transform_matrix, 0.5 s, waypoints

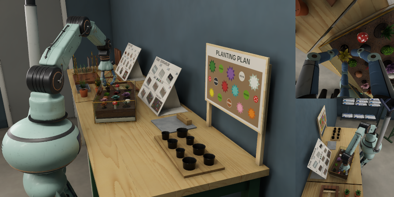R 334 544 132, 0 0 -100, 31 -95 0, 39, tips 0 -28 146, 23 14 146, -24 14 146. Base. Camera 60 -1293 626, 27 91 -32, 95 -30 -4
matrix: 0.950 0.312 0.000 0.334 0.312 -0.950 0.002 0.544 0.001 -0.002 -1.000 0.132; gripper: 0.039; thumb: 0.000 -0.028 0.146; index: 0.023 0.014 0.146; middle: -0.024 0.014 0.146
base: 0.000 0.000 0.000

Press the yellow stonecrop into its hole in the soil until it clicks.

matrix: 0.950 0.312 0.001 0.335 0.312 -0.950 0.003 0.544 0.002 -0.003 -1.000 0.103; gripper: 0.024; thumb: 0.000 -0.013 0.141; index: 0.006 0.003 0.137; middle: -0.006 0.005 0.138
